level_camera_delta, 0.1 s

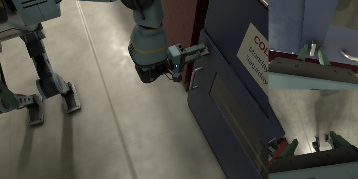R -378 445 235, 0 100 0, -95 0 -32, 110. L 174 670 558, 94 1 35, -2 100 2, 36. Camera 1223, -8 85 52, 100 10 0

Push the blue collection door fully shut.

R500501500500500500500 L509501503500502500500
